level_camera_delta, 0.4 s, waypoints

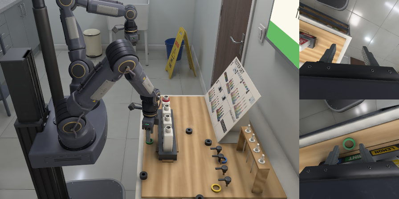R -3 853 1032, -2 100 0, 21 0 98, 52. L -100 613 1444, 0 100 0, -31 0 95, 67. Base. Camera 907, 0 53 85, 100 0 0

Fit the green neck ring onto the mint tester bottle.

R500523500500496498500 L500500500
